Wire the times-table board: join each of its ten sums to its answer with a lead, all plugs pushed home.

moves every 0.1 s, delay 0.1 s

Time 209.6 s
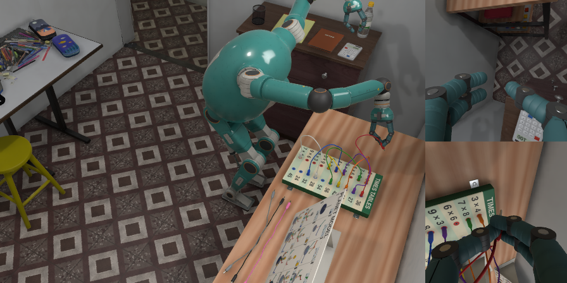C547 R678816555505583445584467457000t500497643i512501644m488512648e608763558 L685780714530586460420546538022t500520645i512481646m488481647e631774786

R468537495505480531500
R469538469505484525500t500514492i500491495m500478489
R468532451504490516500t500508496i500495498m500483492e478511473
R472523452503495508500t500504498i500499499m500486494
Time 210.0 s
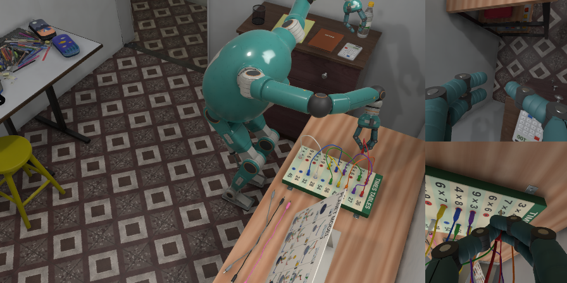C547 R663830555482584449598511484000t500497643i512501644m488512648e607769555 L685780714530587460419545538022t500520645i512481646m488481647e631774786

R480514466501498503500
R490507482500499501500i500498499
R496503493t500506498
hold
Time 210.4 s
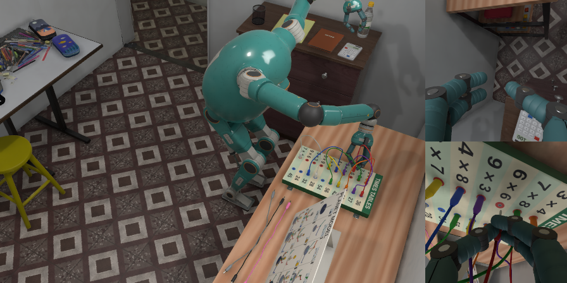C547 R654837539479584450598519490000t500495643i512502644m488512648e598771546 L685780714530586460420546538022t500520645i512481646m488481647e631774786

hold
hold
hold
hold
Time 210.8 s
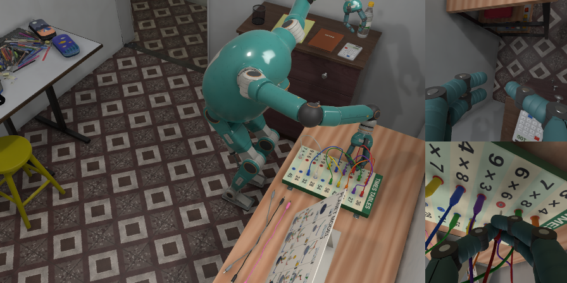C547 R654837539478584450598519490000t500495644i512502644m488512648e597771546 L685780714530587460420545538022t500520645i512481646m488481647e631774786

R501499501
hold
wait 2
R499503501499500500500
R498507503
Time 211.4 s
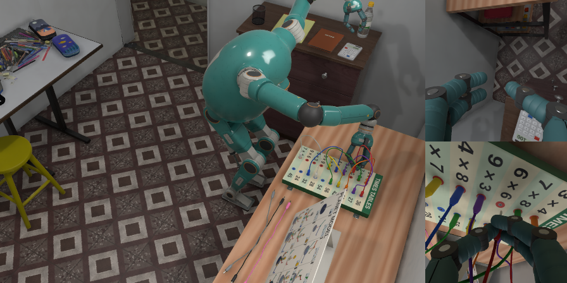C547 R654837539478584450598519490000t500495644i512502644m488512648e598771546 L685780714530587460420545538022t500520645i512481646m488481647e631774786

R498507502499500499500
R498506500
R499505498
R499505497
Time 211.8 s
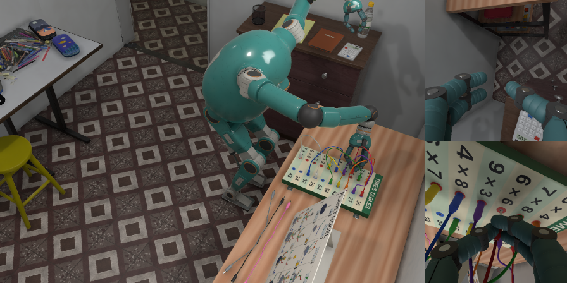C547 R653840540479583449598518489000t500495644i512502644m488512648e598772546 L685780714530587460420545538022t500520645i512481646m488481647e631774786

R500505498
R500505500
R500503500
R500501500
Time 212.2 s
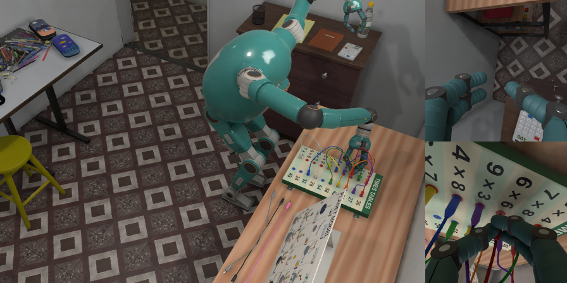C547 R653842539479583449598518489000t500495644i512502644m488512648e598773546 L685780714530587460419545538022t500520645i512481646m488481647e631774786

hold
hold
R500504500
R499509500500500501500
R498512500
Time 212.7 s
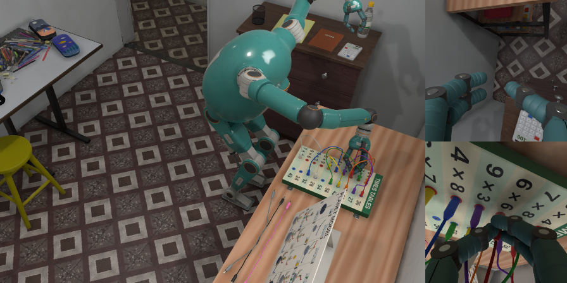C547 R653843539479583449598518489000t500495644i512502644m488512648e598774546 L685780714530587460420545538022t500520645i512481646m488481647e631774786

R498513500501500501500t500509496i500496498m500485494
R497513500t500512494i500494497m500484493
R497514500502500502500t500514492i500492496m500483492
Rt500515491i500491495m500481491
